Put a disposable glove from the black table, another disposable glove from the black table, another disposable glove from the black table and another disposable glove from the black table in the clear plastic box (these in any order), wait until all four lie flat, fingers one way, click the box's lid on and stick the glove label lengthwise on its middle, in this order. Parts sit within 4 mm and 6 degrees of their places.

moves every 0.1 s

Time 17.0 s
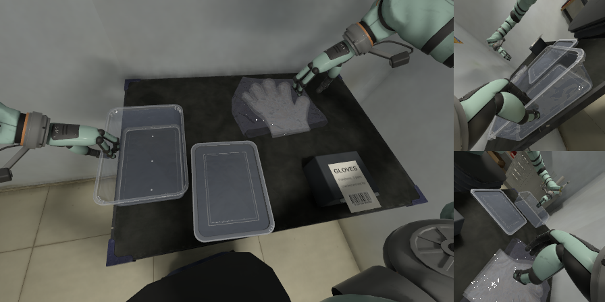C560 R559574343500600500402500481041t513512604i518566606m503566605e617530287 L442596304525597508408526472002t512471605i518459605m504456604e375560232 E480544

Lt501502500i500495501m500496500
Lt501507499i500484501m500491500
Lt500512499i500482500m500486500
Lt500513500i500482499m500485501
Lt500508500
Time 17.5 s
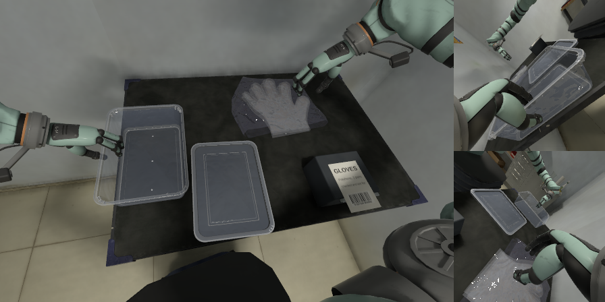C560 R559574343500600500402500481041t513512604i518566606m503566605e617530287 L442596304525597508408526472027t513481604i517442606m504442605e375560232 E480544

Lt500504500
hold
hold
hold
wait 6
L499493499
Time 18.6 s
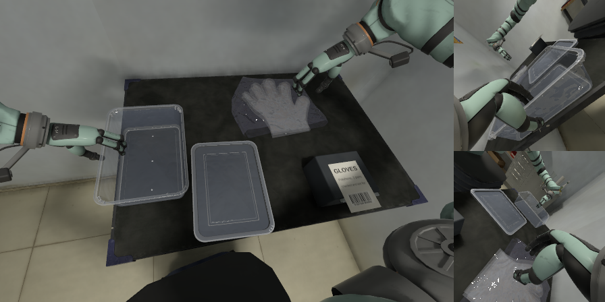C560 R559574343500600500402500481041t513512604i518566606m503566605e617530287 L442596304525597508408526472036t513485604i518436606m504437605e375560232 E480544

L499483499
L499474498
L500470499500499500500
L504473501
L512478503500499501500
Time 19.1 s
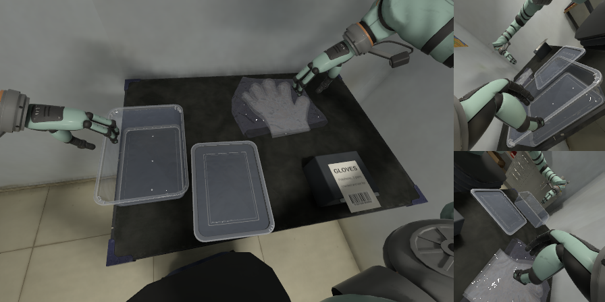C560 R559574343500600500402500481041t513512604i518566606m503566605e617531287 L442584305524597508408526471036t513485604i518436606m504437605e374554233 E480544

L526484509500497503500
L542492515499495504500
L553497519499494504500
L557498520500494505500
L558497520500494505500
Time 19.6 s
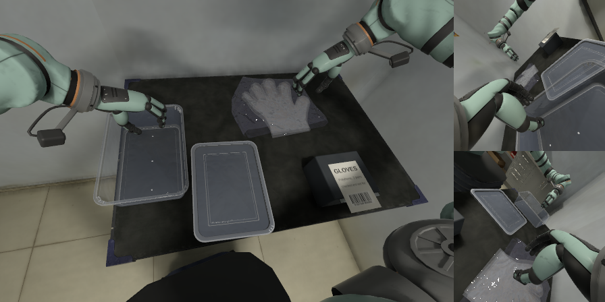C560 R559574343500600500402500481041t513512604i518566606m503566605e616530287 L468580314515599508409517462036t513485604i517436606m504437605e384550252 E480544

L558497520501493505500
L557498520501493505500
L557498520500494505500
L557499520501494505500
L557499520501493505500
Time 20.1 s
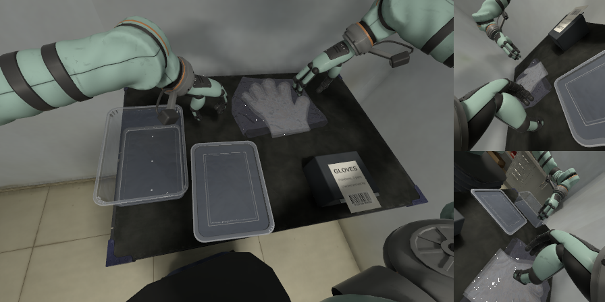C560 R558574343500600500402500481041t513512604i518566606m503566605e616530287 L500580326503600508413507451036t513485604i517436606m504437605e411544275 E480544

R500504499 L555499520501493504500
R500514499498499500500 L553502519501494504500
R501524500497499500500 L545510516501496503500
R501534500497499501500 L534520512501497502500
R501537498497499501500 L525528510
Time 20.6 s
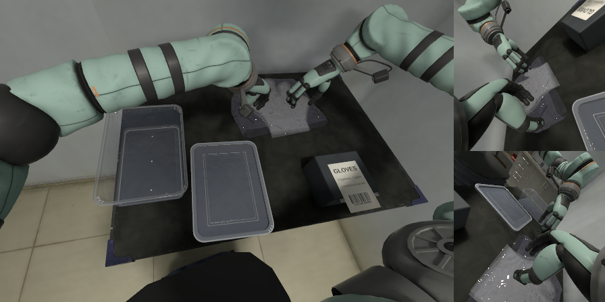C560 R559588343499600495402498479041t513512604i518566606m503566605e615536289 L524587335496600507417501444036t513485604i517436606m504436605e441542282 E480544

R501535496e497515505 L521532508
R500531495 L517532506
R500526495 L513528505e523514496
R500520496 L509523503e518508497
R500514498 L504516501e511505497
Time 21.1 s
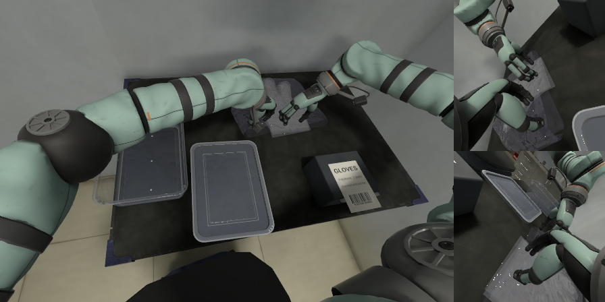C560 R559603342499600495402498479041t513512604i518566606m503566605e615543289 L532603339496600508417501444036t513485604i517436606m504436605e455550280 E480544

R500510498 L501512499e506504497
R499509498 L500511498e505504498
R499507498 L499508498e504504499
R500502499 Le503502499
hold
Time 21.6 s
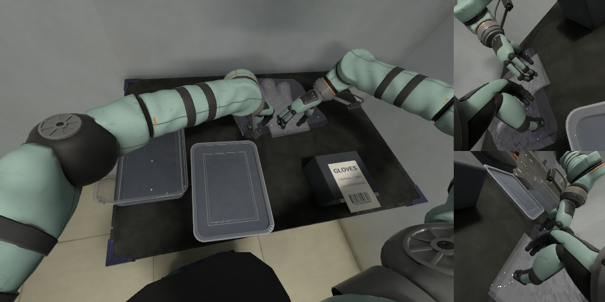C560 R559607342499600495402498479041t513512604i518566606m503566605e615545290 L533607339496600509417502444036t512485604i517436606m504436605e456551280 E480544

L499500499i500501500
hold
R499501499t500505501i500495500m500496501 Lt500495500i500506500m500505500
R498502499 L500502499
R498503499i500494499m500495500 Lm500505500e504499499
Rt500505500i500494500m500494500 L499503500t501495500i500507499m500505500
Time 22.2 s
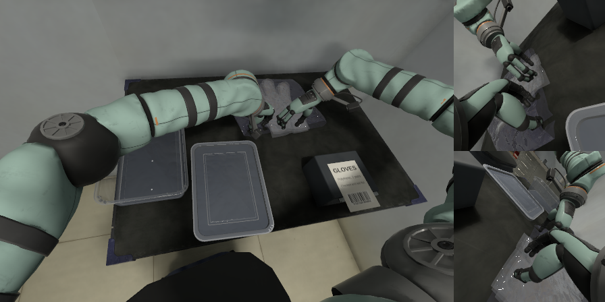C559 R559607342499600495402498479035t513514605i518561605m503562605e615546291 L533607340497600509417502444030t512482604i517439606m504441605e457550281 E480544

R498503499t500505500i500495500 L500503501i500507499m500505500
Rt500506499i500496500m500495500 Lt501495500i500507500m500505500
R498503499i500494500m500495500 Li500505500m500505500
R498503498t500506500m500495500 Lt501494500i500504500m500505500
R498503498i500495500m500495500 L501503500t501494500i500506500m500505500e503499500
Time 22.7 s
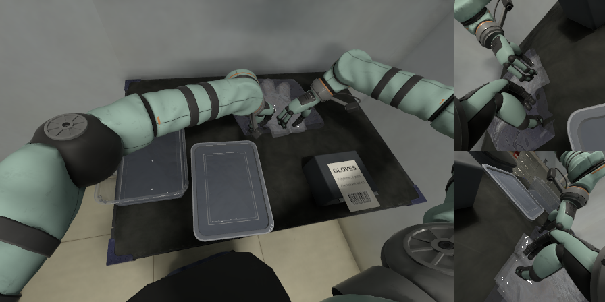C559 R558607342500600495402499479023t513519604i518554606m503555605e615546291 L533607340496600508417501444022t512481605i517446606m504448605e458550281 E480544

R498503499t500504500i500494500m500495500 Lt501493500m500505500e504497500
R498503499499500500500t500505500i500494500m500495500 L500503501t501492500i500506500m500505500
R498503499t500506500i500494500m500495500 L500503501t501492500i500507500m500505500
R497503499i500494500m500495500 Lt501492499i500507499m500506499e503499500
R497503498t500506500i500494499m500495500 L500503500t501491499i500508499m500506500
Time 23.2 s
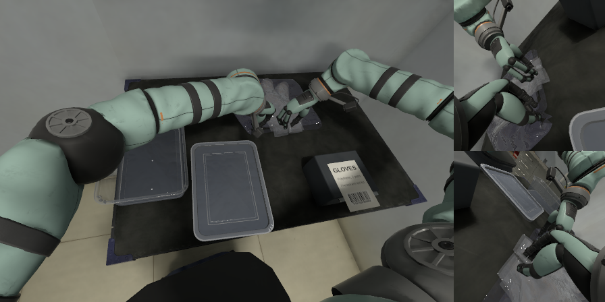C559 R557607342500600495402499479009t513525605i518545606m504548605e614546291 L534607341496600508417502444006t512474605i517454606m504456605e460548281 E480544

Rt500506500i500493499m500495500 Lt500491499i500508498m500506499
Rt500506500i500494498m500495500 Lm500505500
Rt500501500m500495500 Lt500493499i500506498
Rm500495500 L499503500t501492499
Rm500495500 Lt501492498i500502499m500503498
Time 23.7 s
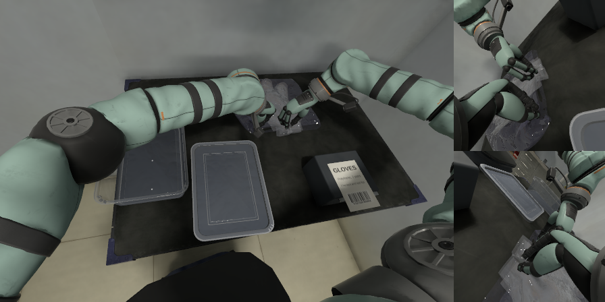C559 R556607342500600495402499479002t512526605i518541605m503541605e614546291 L534607341496600508417502444000t512470606i518459605m504459607e460547281 E480544

Rt501511497i499497499m500499499 Lt502484494i499507497m500506496
Rt502519494i499493497m500497497 Lt503476490i498513494m500509495
Rt503525490i498488494m501496496 Lt503476490i498514494
R500502500t502521492i498489495m501495497
R500494501t501514496i498493497m500497499
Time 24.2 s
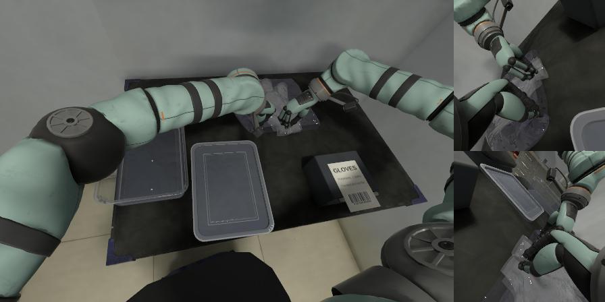C560 R556607342500600495402499479000t512529604i517542605m504542605e614546291 L534607341496600508417501444000t513468605i518462604m507460606e460547280 E480544

R499485502t500506499i500498499m499499500
R498477503
R498473503
R499473503i500497499
R499473504
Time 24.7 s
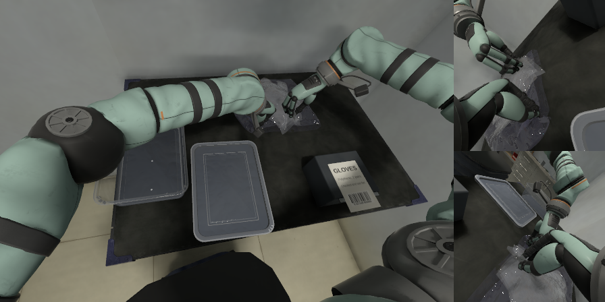C560 R556594344500600495402498479001t512529605i518542605m503543606e614542291 L534607341496600508417501444000t513468605i518462604m507460606e460547280 E480544

R499472505
R498472505
R498471506t501507498
R498470506
R497470506502500500500
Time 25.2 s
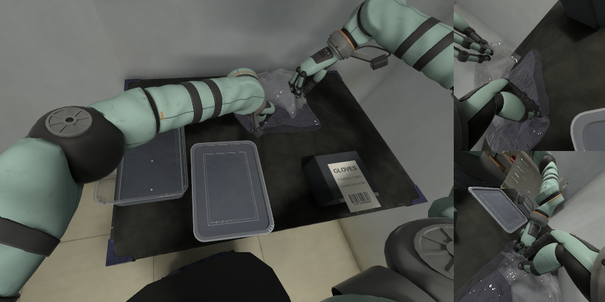C560 R555578347500600495402499479001t513529605i518542605m503543606e612537293 L534607341496600508417501444000t513468605i518462604m507460606e460547280 E480544

R497470505503500500500
R496468504506500501500
R494467504510500502500
R494470502510500502500
R494474501509500501500
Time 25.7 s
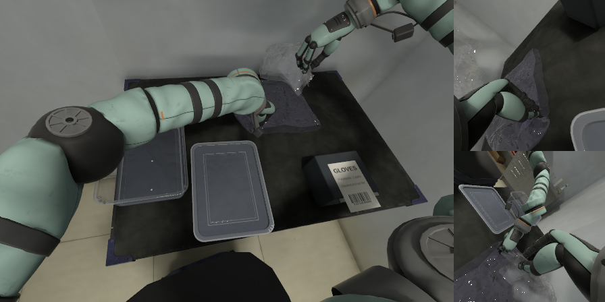C560 R553563350498600508402499479001t513529605i518542605m503543606e612531292 L534607341496600508417501444000t513468605i518462604m507460606e460547280 E480544

R496484501506500500500
hold
hold
hold
R500499499
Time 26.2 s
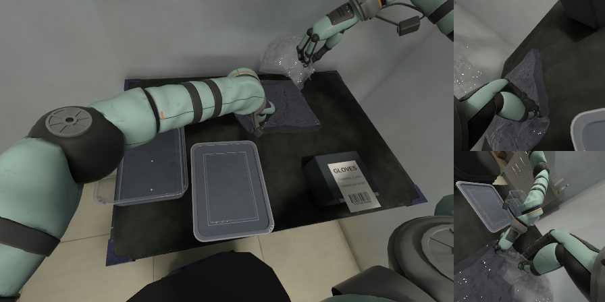C560 R552559350498599513402500479001t513529605i518542605m503543606e612530292 L534607341496600508417501444000t513468605i518462604m507460606e460547280 E480544

hold
hold
R500500500
hold
hold
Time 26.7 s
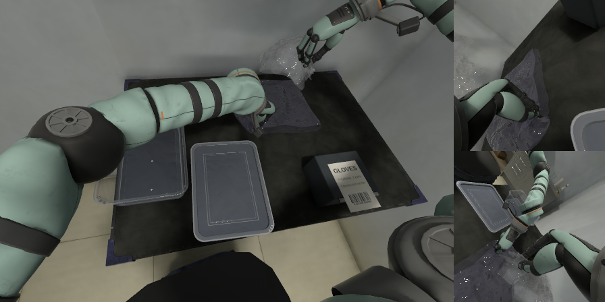C560 R552559351498599513402500479001t513529605i518542605m503543606e612530292 L534607341496600508417501444000t513468605i518462604m507460606e460547280 E480544

hold
hold
hold
hold
hold
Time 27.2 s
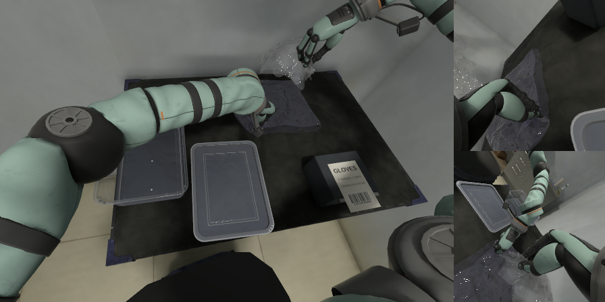C560 R552559351498599513402500479001t513529605i518542605m503543606e612530292 L534607341496600508417501444000t513468605i518462604m507460606e460547280 E480544

hold
hold
hold
hold
hold
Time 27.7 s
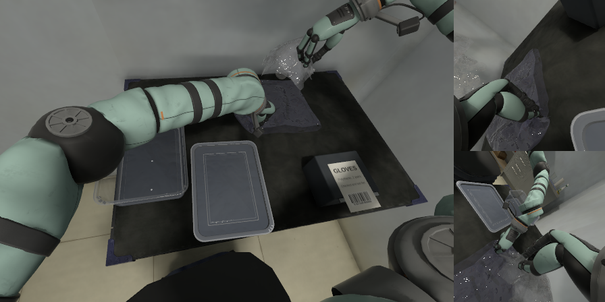C560 R552559351498599513402500479001t513529605i518542605m503543606e612530292 L534607341496600508417501444000t513468605i518462604m507460606e460547280 E480544

L499497498
L499493498t501482492i499506497m498506496
L499491499t500498497i500492501m497493499
L499491498t499513499i500480502m497480500
L499493497t500518500i500476501m498478500
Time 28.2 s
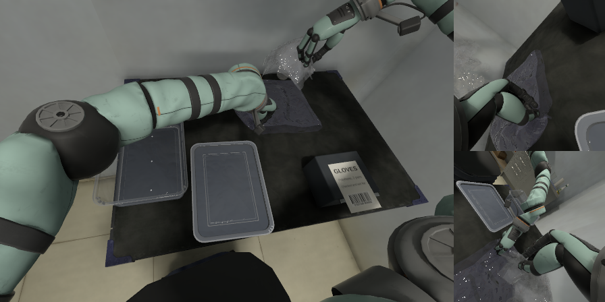C560 R552559350498599513402500479001t513529605i518542605m503543606e612530291 L534604340496600508417502444010t513472604i518451606m504449606e459545280 E480544

L499494497t500518501i499479500m499482500
L498487496t500509500i499490499
L495476493m500497500
L488465488
R497498498501500500500 L480458482
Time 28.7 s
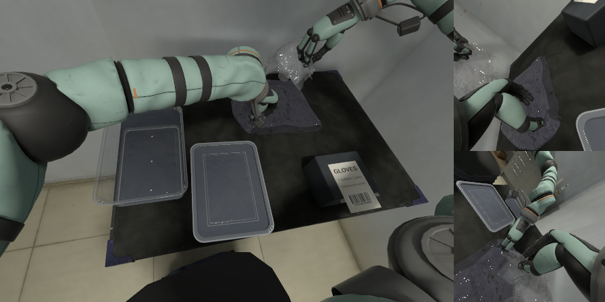C560 R552559350497599513402500479001t513529605i518542605m503543606e612530291 L530592337496600509417502444037t513485604i517436605m504436605e452538282 E480544

R487498495 L473454477e462464500
R475498492502500501500 L468454474499501500500e460463496
R462498489503500501500 L460462474499503500500
R451498486503500501500e486505516 L453472476498505500500
R445498485503501501500e481507520 L445483477497508500500
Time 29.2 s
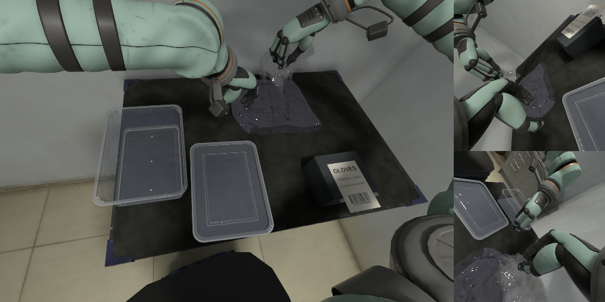C560 R533559346497598518402500479001t513528605i518541605m503541605e608532296 L509573324497600509414502448037t513485604i517436605m504436605e426521279 E480544

R444497485503501501500e478511522 L439491478497510500500
R445498485504501501500e474509523 L438495478497510500500
R445498485504500501500 L439496478497510501500
R447497485503500502500 L439495478497510501500
R447497485503501502500 L440495478497510500500
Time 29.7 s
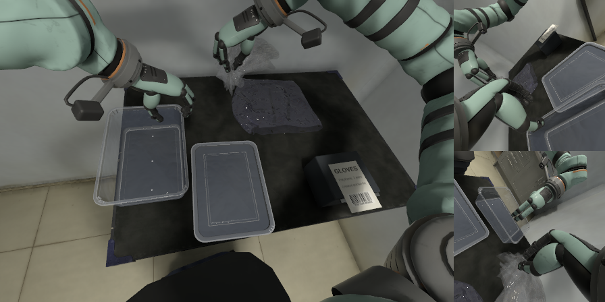C560 R506559339496597523402501480001t513528605i518542605m503542605e594535308 L479570314499600506407501463037t513485604i517436605m504436605e396524264 E480544

R446498484504501501500 L439495479497511500500
R445498484504500501500 L438496479497511501500
R445498485504500502500 L438496478497510501500e472503462
R446498485504501502500 L439496478497510500500e477501463
R448498486504501501500 L441495479498510500500e481501464
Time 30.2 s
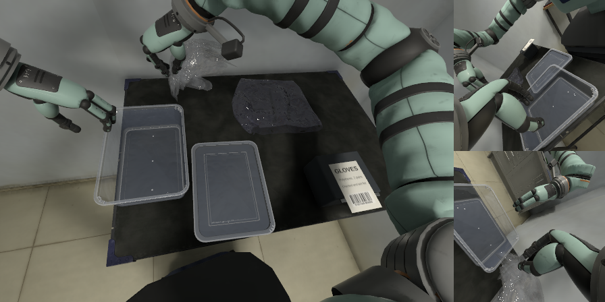C560 R476558332495595529402500482001t513528605i518542605m503542605e571535318 L446568302500600503402500482037t513485604i517436605m504436605e378527242 E480544

R449498486504501501500 L445495481498510500500
R458498488 L457496485498508500500
R470499491502500501500 L471498490498505501500
R486499496 L486498495
L497498498
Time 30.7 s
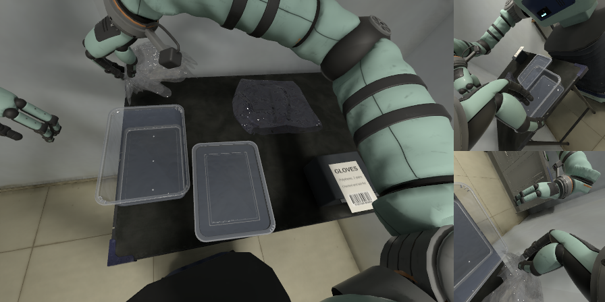C560 R456558327495594533402501483001t513529605i518542605m503542605e552534320 L425567296500600501400500494037t513485604i517436605m504436605e374527230 E480544

R502498500
hold
R501499499
L500499499
hold
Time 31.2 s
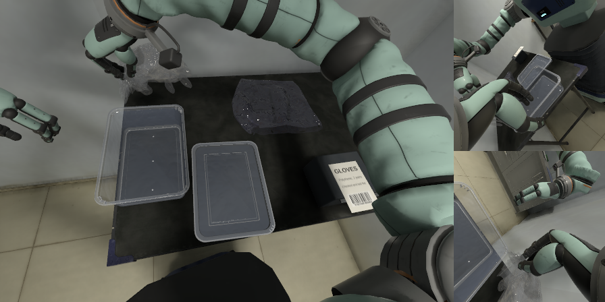C560 R456559327494594534402500482001t513529605i518542605m503542605e552534320 L425567296500600500400500494037t513485604i517436605m504436605e373527230 E480544

hold
hold
hold
hold
hold
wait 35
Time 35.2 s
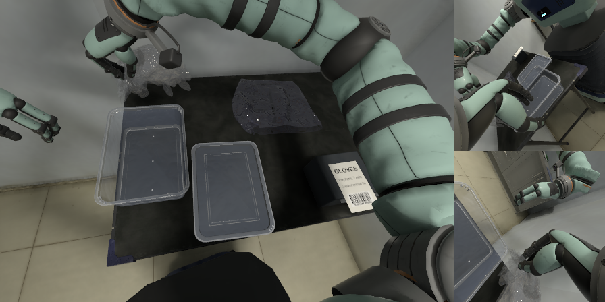C560 R456559327494594534402500482001t513529605i518542605m503542605e552534320 L425567296500600500400500494037t513485604i517436605m504436605e373527230 E480544

R500503497500493500500
R498507494500486500500
R497510493500483501500
R498513492500482501500
R499517489500485500500
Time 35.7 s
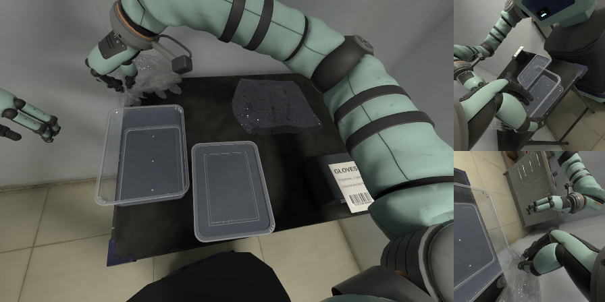C560 R455564325486594531409500459001t513529605i518542605m503542605e551541320 L425567296500600500400500494037t513485604i517436605m504436605e373527230 E480544

R501521486500490500500
R503523483
R505523481
R507521478
R507518477
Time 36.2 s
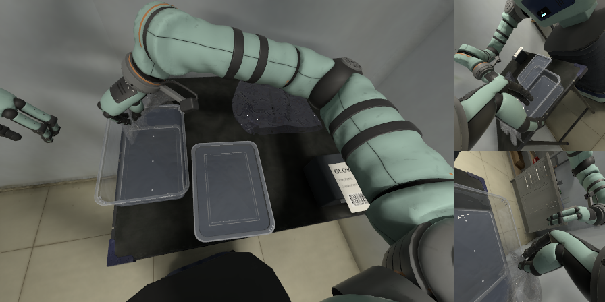C560 R456578314483594530413500451001t513529605i518542605m503542605e553550319 L425567296500600500400500494037t513485604i517436605m504436605e373527230 E480544

R507516478
R506514481
R503507489
hold
hold
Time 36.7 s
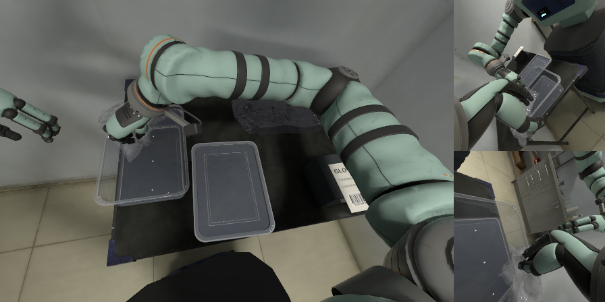C560 R458583308483594530413500451001t513529605i518542605m503542605e555554318 L425567296500600500400500494037t513485604i517436605m504436605e373527230 E480544

hold
hold
R502498499
hold
R502498500
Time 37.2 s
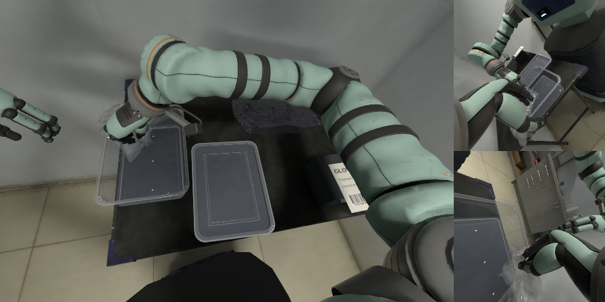C560 R458583308483594530413500451001t513529605i518542605m503542605e555553318 L425567296500600500400500494037t513485604i517436605m504436605e373527230 E480544

hold
hold
hold
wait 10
R506503492498505499500
R511507485495511497500
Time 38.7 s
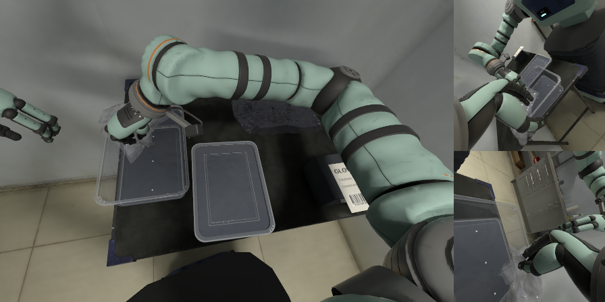C560 R458583307484594529412500452001t513529605i518542605m503542605e556554318 L425567296500600500400500494037t513485604i517436605m504436605e373527230 E480544

R512510482492512496500
R510512481489511496500
R508515481486507495500
R506517481485504495500
R504518483488503496500
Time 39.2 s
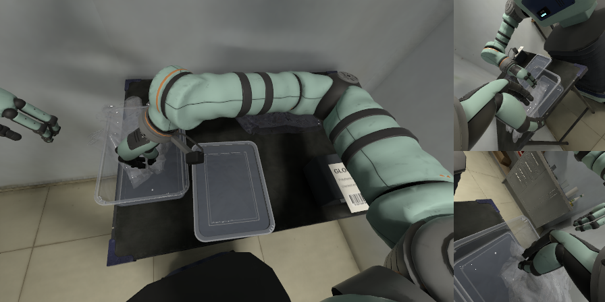C560 R464591297496599512405500469001t513529605i518542605m503542605e557557318 L425567296500600500400500494037t513485604i517436605m504436605e373527230 E480544

R504517485492502497500
R503517487495501498500
R503516489
R503516490
R502514491
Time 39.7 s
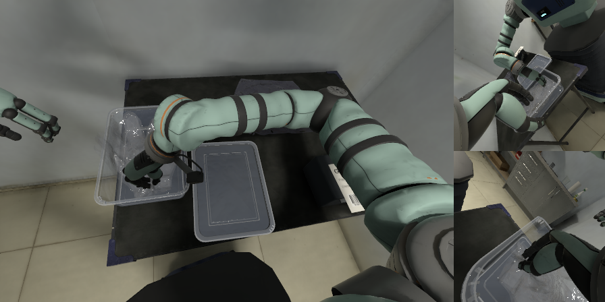C560 R465602289500600501404500472001t513529605i518542605m503542605e557564316 L425567296500600500400500494037t513485604i517436605m504436605e373527230 E480544

R502508494
hold
hold
hold
hold
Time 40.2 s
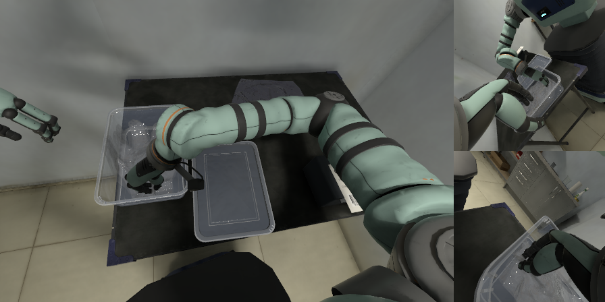C560 R465605288500600501404500472001t513529605i518542605m503542605e557565315 L425567296500600500400500494037t513485604i517436605m504436605e373527230 E480544

hold
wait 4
R501496500500504500500
R501494500500508500500
R501496499500510500500
R502498499500510501500
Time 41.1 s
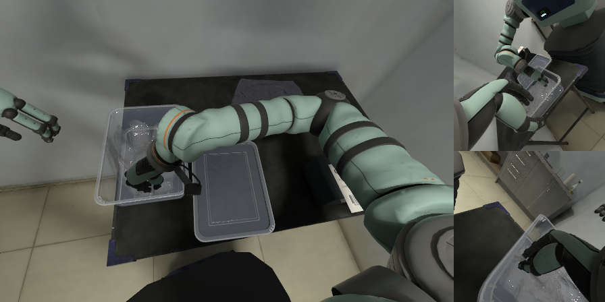C560 R466604288500600500401500484001t513529605i518542605m503542605e558565315 L425567296500600500400500494037t513485604i517436605m504436605e373527230 E480544

R502501499500509501500
R502503499500509500500
hold
R501499499500502500500
hold
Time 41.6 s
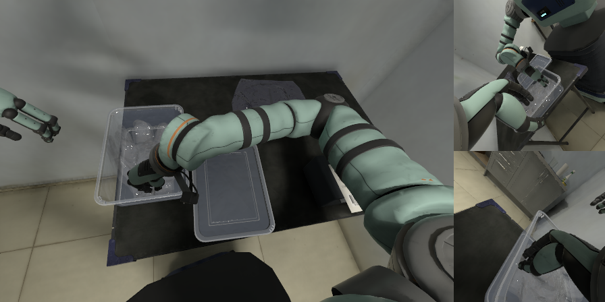C560 R466605288500600500400500494001t513529605i518542605m503543606e558566315 L425567296500600500400500494037t513485604i517436605m504436605e373527230 E480544

hold
hold
hold
hold
hold
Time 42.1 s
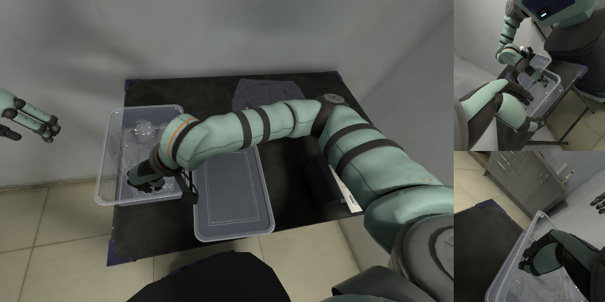C560 R466605288500600500400500494001t513529605i518542605m503543606e558566315 L425567296500600500400500494037t513485604i517436605m504436605e373527230 E480544

hold
hold
hold
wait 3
R501499500500502500500
R502499500500505500500
